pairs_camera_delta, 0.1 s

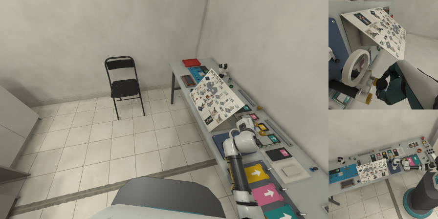R 481 107 668, 85 20 49, -20 -75 64, 15, tips 15 26 124, 15 69 125, 6 44 66, -10 41 59, -22 40 54. Base. Camera 783, 0 -65 -76

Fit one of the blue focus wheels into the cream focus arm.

position x=+0 y=+5 z=+4 rotation rx=+0.0 ry=+0.1 rz=-0.2 grip=-15 thumb thumb_x=+0 thumb_y=+7 thumb_z=-2 index index_x=+0 index_y=-6 index_z=-1 middle middle_x=+0 middle_y=+0 middle_z=+0 ring ring_x=+0 ring_y=-1 ring_z=+0 little little_x=+0 little_y=+0 little_z=+0 | base forward=+0 left=+0 turn_left=+0.0
